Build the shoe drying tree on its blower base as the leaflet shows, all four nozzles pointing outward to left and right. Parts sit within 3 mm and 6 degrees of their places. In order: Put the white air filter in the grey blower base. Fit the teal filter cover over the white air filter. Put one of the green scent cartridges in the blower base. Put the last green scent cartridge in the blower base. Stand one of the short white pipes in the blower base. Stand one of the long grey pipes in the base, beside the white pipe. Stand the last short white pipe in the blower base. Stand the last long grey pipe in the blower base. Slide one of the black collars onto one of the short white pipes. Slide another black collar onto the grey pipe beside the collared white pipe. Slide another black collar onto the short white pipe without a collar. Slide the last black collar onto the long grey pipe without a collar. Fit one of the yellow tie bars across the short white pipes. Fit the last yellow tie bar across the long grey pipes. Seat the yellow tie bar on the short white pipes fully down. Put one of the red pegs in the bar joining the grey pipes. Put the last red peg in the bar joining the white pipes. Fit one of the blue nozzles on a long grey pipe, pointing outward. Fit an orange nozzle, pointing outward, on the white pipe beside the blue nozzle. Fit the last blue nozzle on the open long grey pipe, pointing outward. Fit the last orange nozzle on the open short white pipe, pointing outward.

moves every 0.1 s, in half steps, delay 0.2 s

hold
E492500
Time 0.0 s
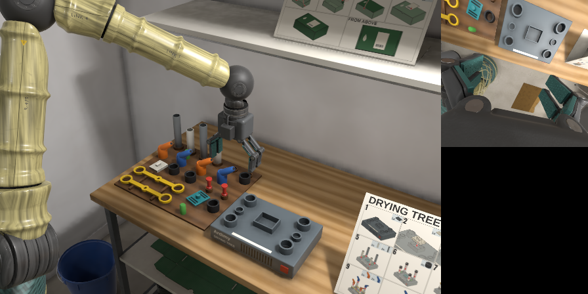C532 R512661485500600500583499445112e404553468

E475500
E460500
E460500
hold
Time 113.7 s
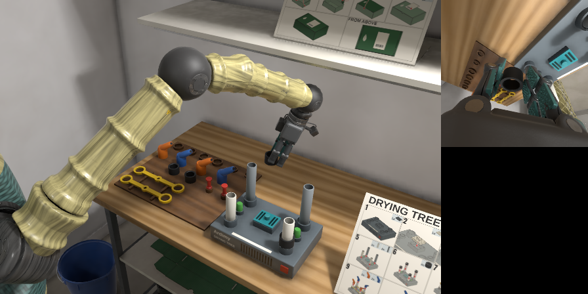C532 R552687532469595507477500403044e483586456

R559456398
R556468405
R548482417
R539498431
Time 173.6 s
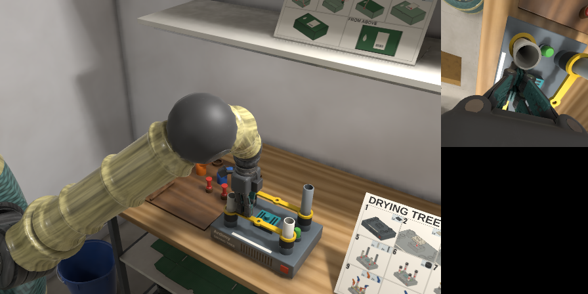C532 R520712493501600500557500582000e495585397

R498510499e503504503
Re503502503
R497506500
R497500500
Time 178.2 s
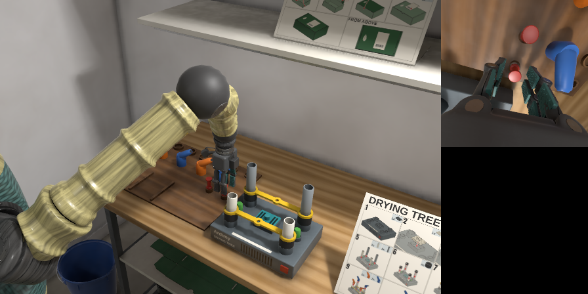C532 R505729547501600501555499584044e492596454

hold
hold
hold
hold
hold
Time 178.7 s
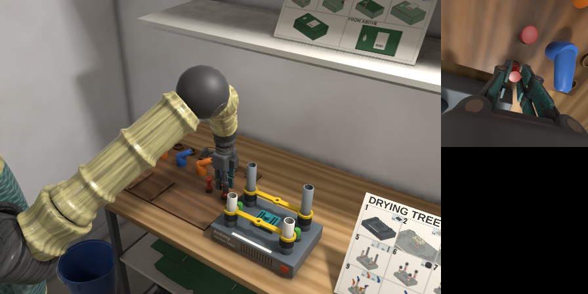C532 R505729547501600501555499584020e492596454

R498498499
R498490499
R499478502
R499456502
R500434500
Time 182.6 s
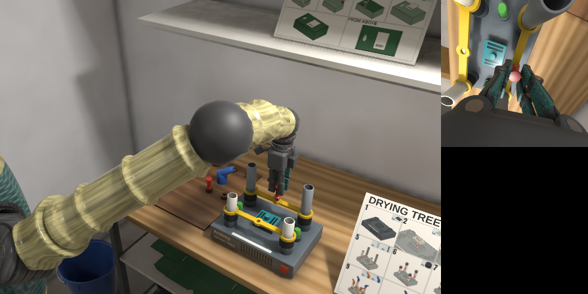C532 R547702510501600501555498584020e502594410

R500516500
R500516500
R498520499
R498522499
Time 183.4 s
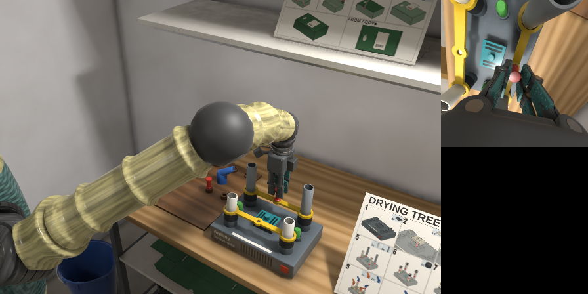C532 R547705510502600502555498584020e503595410

hold
hold
hold
hold
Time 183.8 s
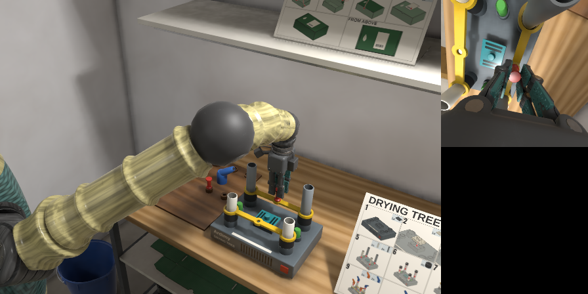C532 R548705510501600501555498584020e503595411

R498500499500500500524
hold
hold
hold
R499496502
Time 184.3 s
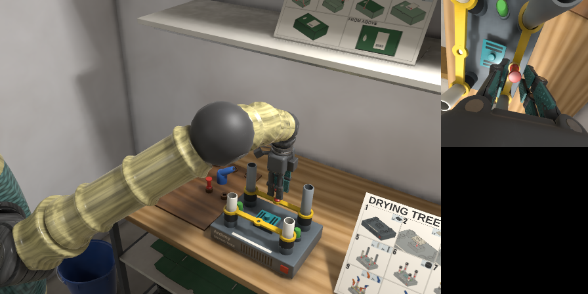C532 R548705510501600501555498584044e503595410

R497486500
R497474500
R496454502
R491436508
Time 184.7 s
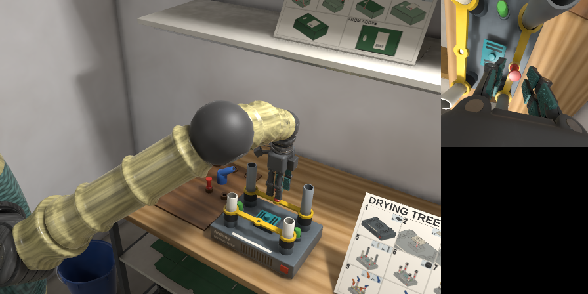C532 R547703510501600501555498584044e502594410

R481422516
R469420526e478470504
R454430537e478472516
R442448548
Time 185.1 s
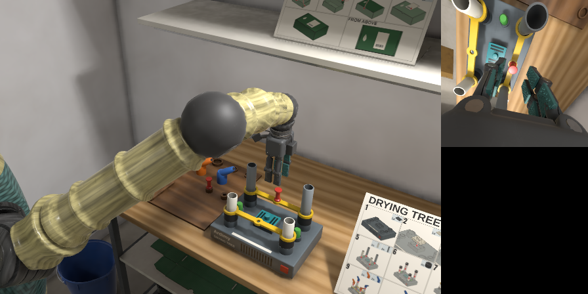C532 R544687513501600501555498584044e498588409

R426466560499500502500
R414486568
R406504575e475480566
R405522576e478488571
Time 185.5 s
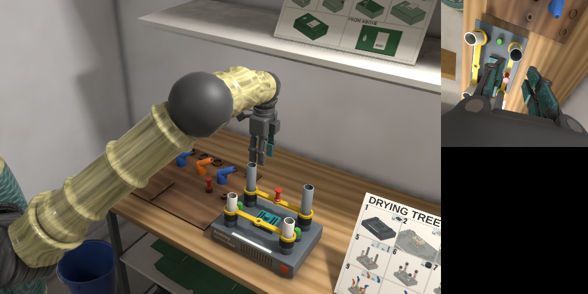C532 R526679528501600501555499584044e492581418

R409538574500500500500e478494577
R411552571e480500581
R414564568e482508582
R421572564e485514582
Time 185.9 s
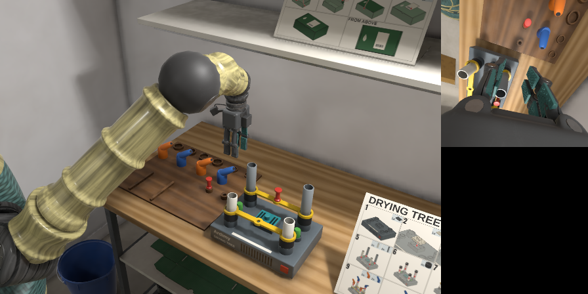C532 R509687542501600500555499584044e486579435

R430582556e487522582
R444590547500500500500
R461588533
R474582520502500501500
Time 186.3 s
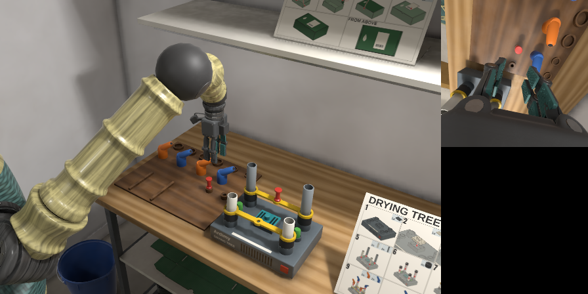C532 R494704554502600499555500584044e483583453

R488568508
R496552502
R500534500
R500520500
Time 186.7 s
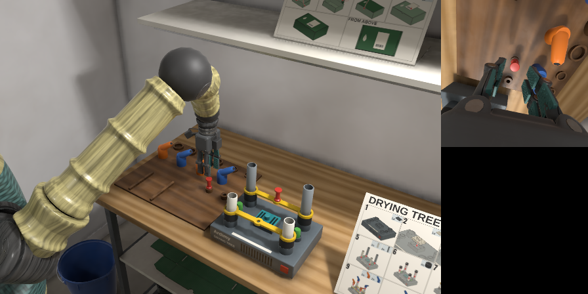C532 R490719557501600500555500584044e483589462

hold
hold
hold
hold
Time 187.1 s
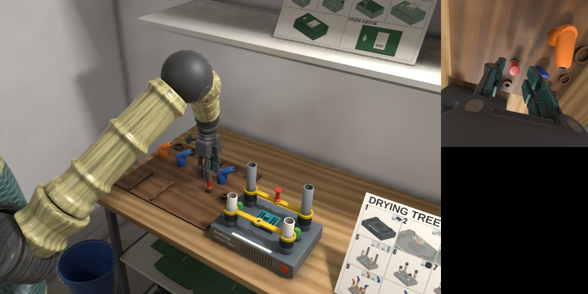C532 R490722557501600500555499584044e483590463

hold
R500508500
R500516500
R500526500
R501532498e508516509
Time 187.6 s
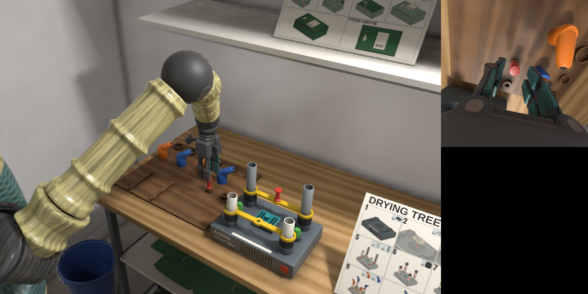C532 R490724557501600500555499584044e484591463

R500526497e508514507
R498518499e503510505
Re500504503
hold
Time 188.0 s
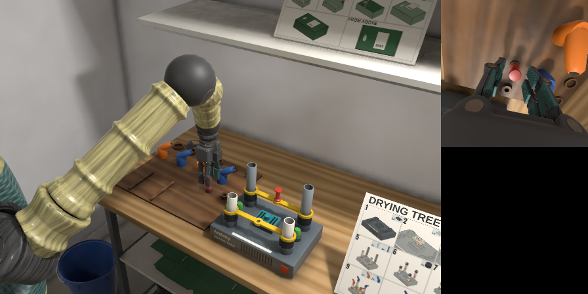C532 R491729557501600500555499584044e485594465

hold
R500500500
hold
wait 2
R500498500500500500467
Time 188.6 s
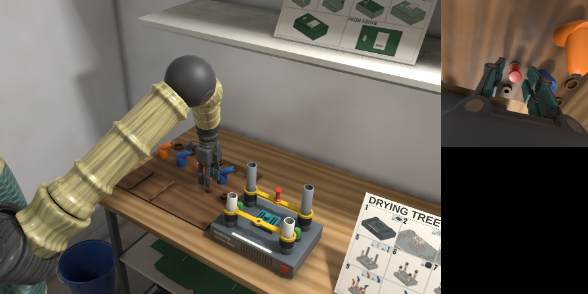C532 R491730557501600500555499584044e485594465

hold
hold
hold
hold
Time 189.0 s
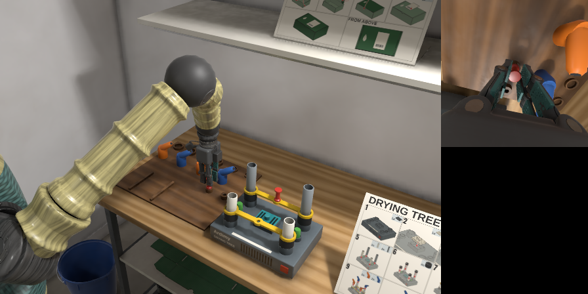C532 R491729557501600500555499584020e485594465

hold
R498494499
R498486499
R500466500
R500446500
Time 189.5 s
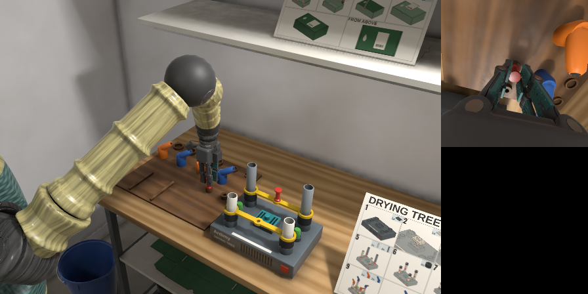C532 R491728557501600500555499584020e485593465

R502422494
R509402484
R518392468e499454428
R526392449e505458412
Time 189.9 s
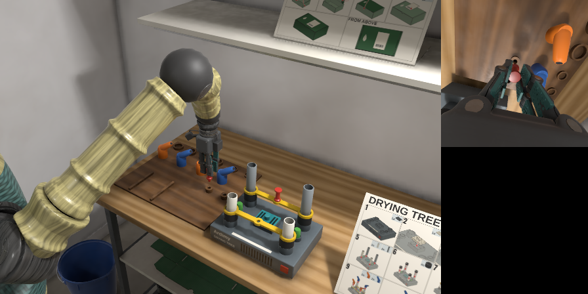C532 R492712555501600500555499584020e483586457

R538402432
R545414417
R550428409
R555440400
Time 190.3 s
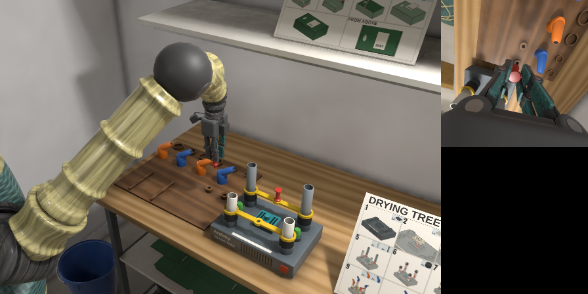C532 R499691541501600501555499584020e484577435

R559454395e515496388
R562468392e516506387
R564482389498500499500e513512390
R563496388e512516394
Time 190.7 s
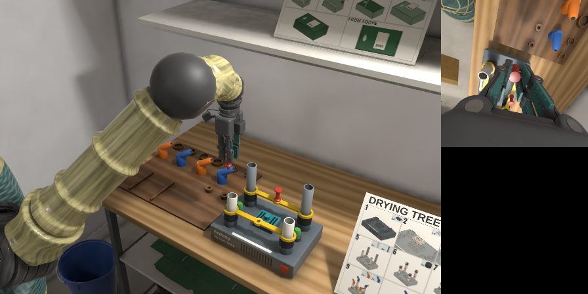C532 R512680519501600501555499584020e487576410

R560510391e514522404
R557528398e515530415
R548546414e515532434
R538558435e517530456
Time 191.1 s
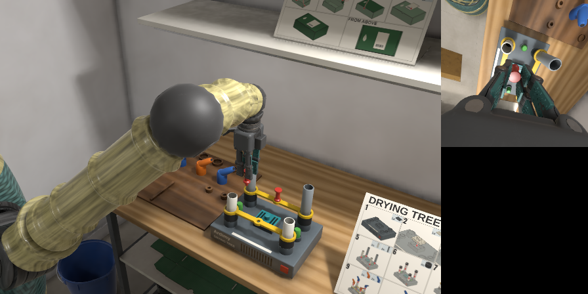C532 R525682496501600501555499584020e490581388

R524562457e517526478
R511560478
R504548490
R500532497
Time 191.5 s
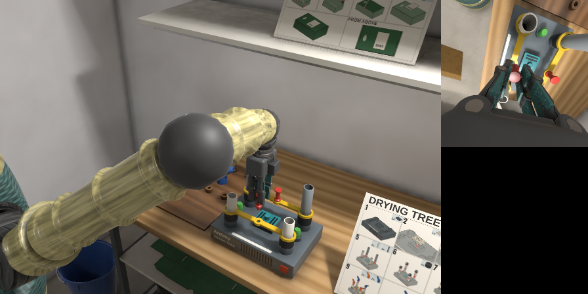C532 R531695486501600500555499584020e494587382

R497516500
R497506500
hold
hold
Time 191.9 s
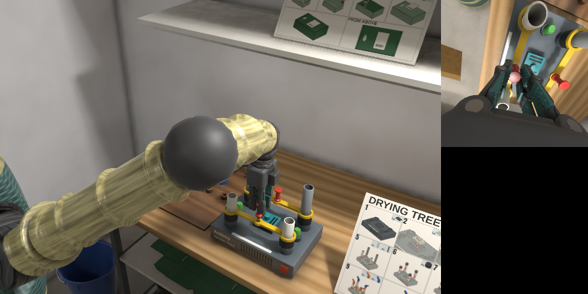C532 R531699485501600500555499584020e495588383

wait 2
R499502502
R497506503
R499508504497500500500
R499510502
R499510502500500500500
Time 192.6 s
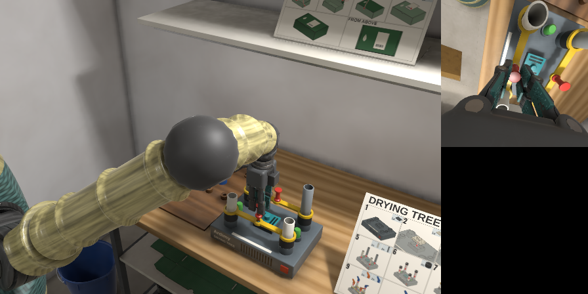C532 R531701485501600499555500584020e495588385

R497510500
R497510500
R497510500
R497514500
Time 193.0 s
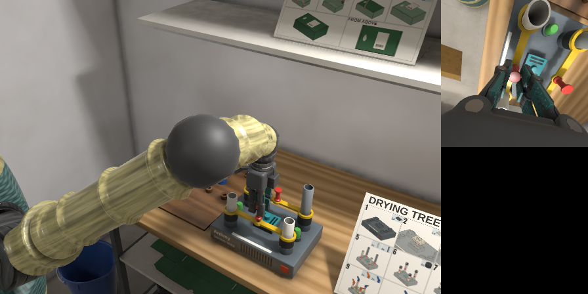C532 R531703485501600499555500584020e496588386

R497514500
R497516500
R500518500e510512501
R500518500
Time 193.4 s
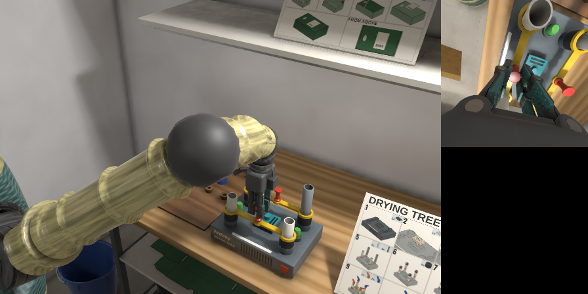C532 R530704486501600500555500584020e496588386

R500518500
R500500500
hold
hold
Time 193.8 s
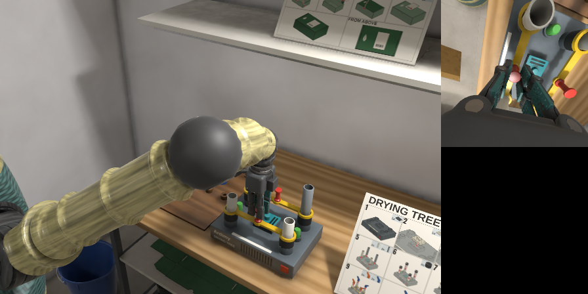C532 R530705486501600500555500584020e497589386

hold
hold
hold
R500500500500500500540
R500500500500500500540
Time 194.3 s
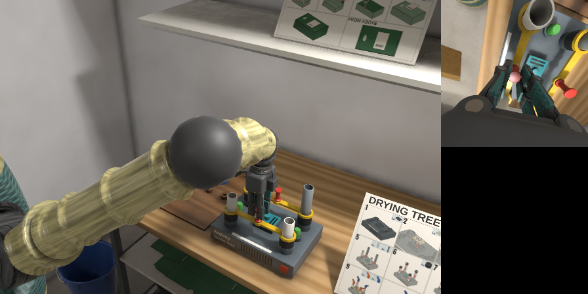C532 R530705486501600500555500584020e497589386

R500500500500500500540
R497500500500500500531
R497498500
hold
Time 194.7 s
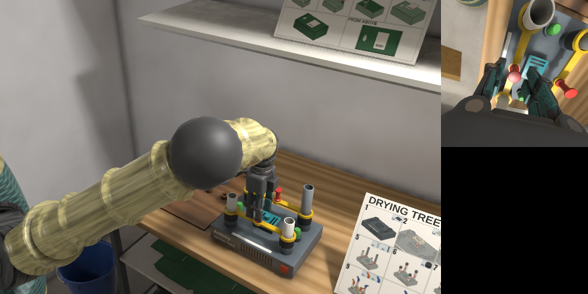C532 R530705486501600500555500584060e497589386

hold
R499492502
R499482502
R493468505500506500500
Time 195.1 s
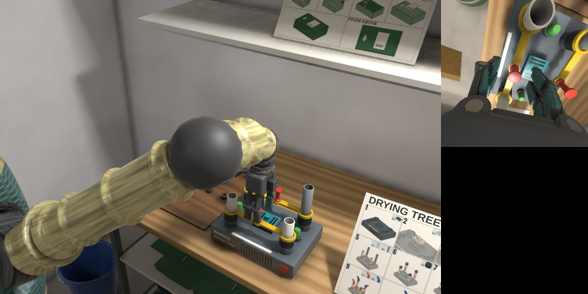C532 R530705485501600500555500584062e497589386

R485460511500514500500
R474460520500526500500
R465466531498538499500e473460535
R455474543500552500500
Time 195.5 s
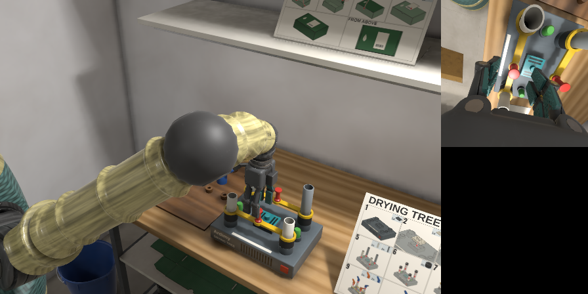C532 R528698487501600500561500579062e493584387

R450480552500564500500
R449484556500570500500
R449488559500570500500
R453494560500570500500e455460583
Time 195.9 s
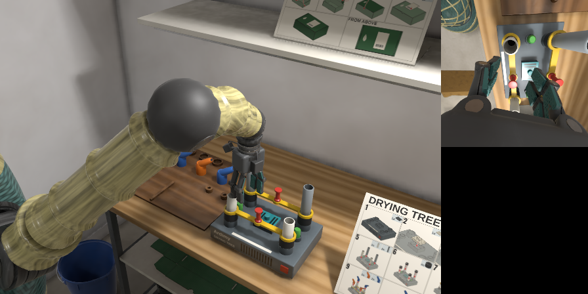C532 R519693497501600499588499547062e484572402

R458496561502570501500e453466584
R462500562502570501500e450470589
R463500564500572500500e448474590
R468504565500572500500e450480591
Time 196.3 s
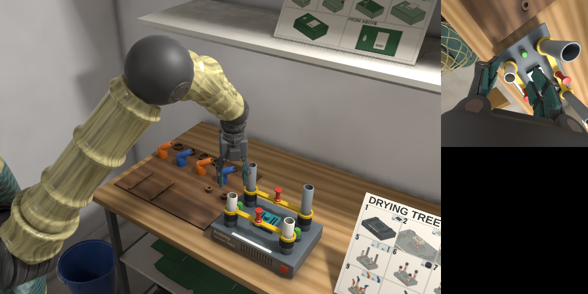C532 R509692510501600499600499496062e472564421

R472506566502570501500e447486592
R478508565502570501500e447492592
R479508567500572500500e448498590
R482510569501572498500
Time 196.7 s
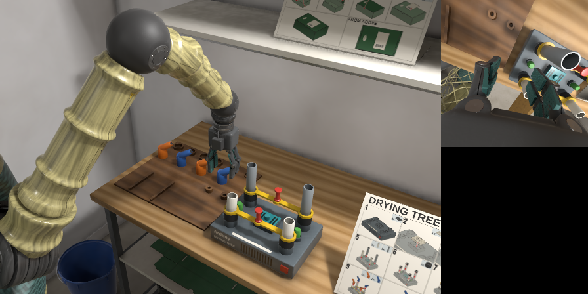C532 R503693524500600499584500445062e461561442

R487512570501570498500
R491516572500570500500
R495518573500570500500
R500520574501570498500
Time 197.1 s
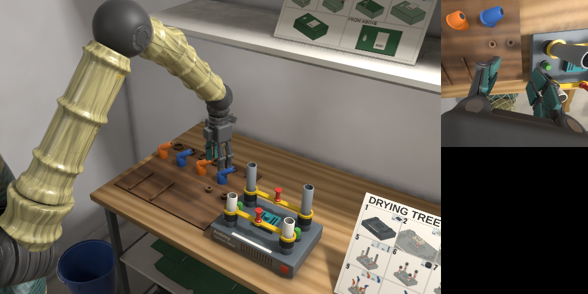C532 R499695539500600499543499410062e450563462

R503522576501572498500
R504526575500570500500
R509532572500566500500e476550577
R510536564501558498500e484552568
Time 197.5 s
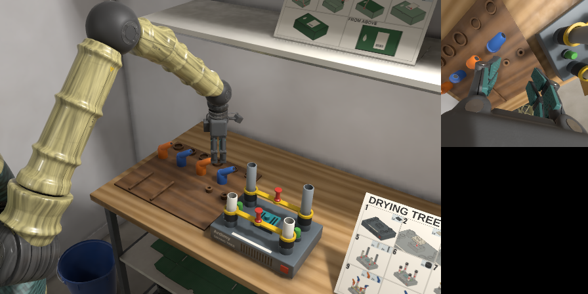C532 R499700555500600499491499400062e440571482

R512540556501552498500e487550560
R509542542501538498500
R506544527501524498500
R504538511501512498500
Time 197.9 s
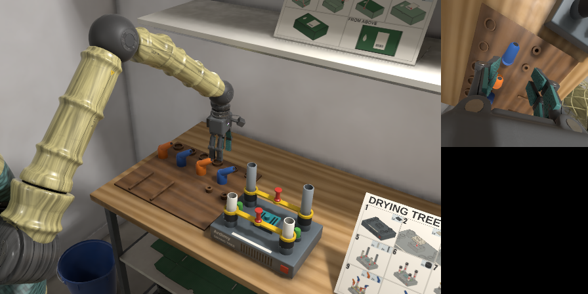C532 R502708569500600499450499413062e438582496

R503524503
R500512500
R498504499
hold
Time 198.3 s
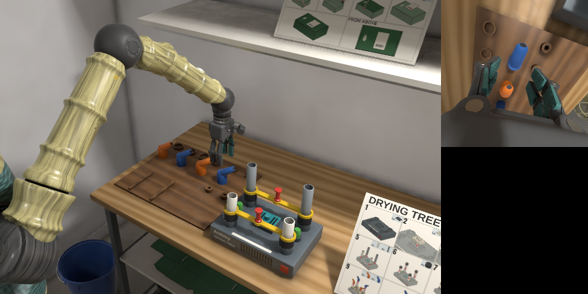C532 R503715572501600500444500417062e438586499

hold
hold
R500506500
R498518499
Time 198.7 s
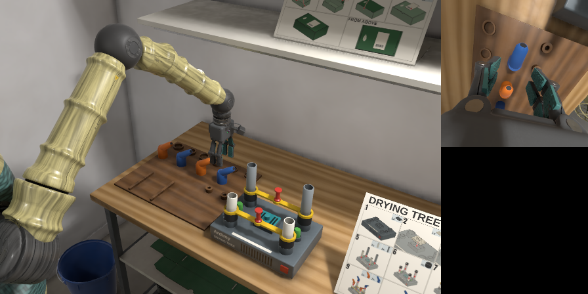C532 R502715572501600500444500417062e438586499

R498534499
R498548499500502500500
R498562499
R498568499
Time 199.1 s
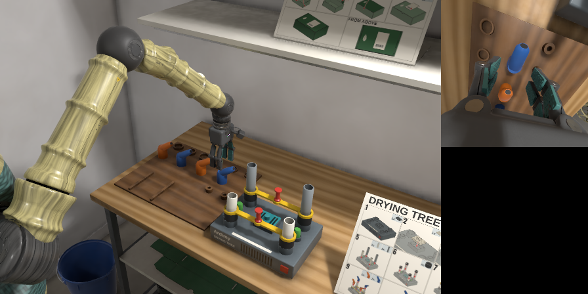C532 R502722571501600500443500418062e440590501

R500560500
R500546500
R498530499
R498518499
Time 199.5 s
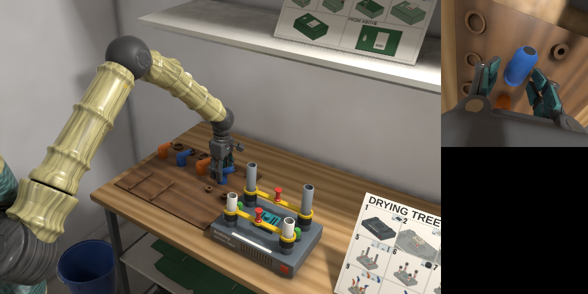C532 R502735571501600499443500418062e443597505

R500508500
hold
hold
hold
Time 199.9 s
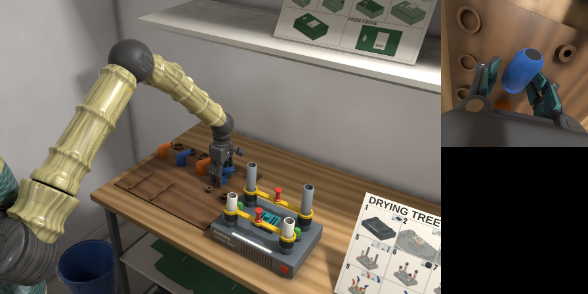C532 R502738571501600500443500418062e443598506

hold
R498500499500500500470
hold
hold
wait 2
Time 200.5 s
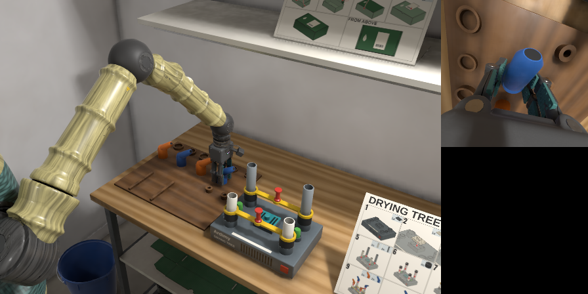C532 R502738571501600500443500418038e443598506

hold
R500492500500500500492
R500482500
R502470501
R506460500
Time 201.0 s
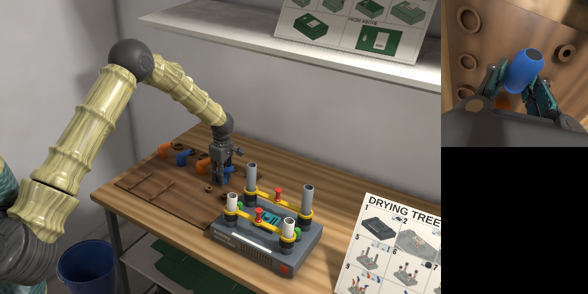C532 R502736571501600500443500418038e443597505

R519450493
R539444486
R562438477
R584432467
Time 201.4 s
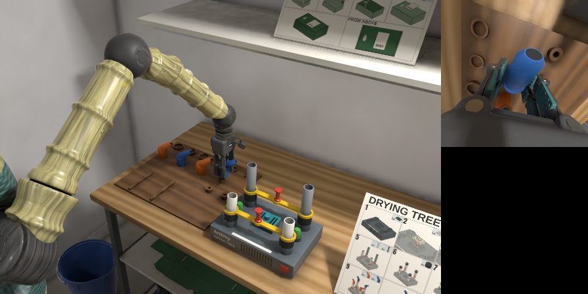C532 R507726570501600500443500418038e443592502

R595426458
R597426449
R598424442
R595428434
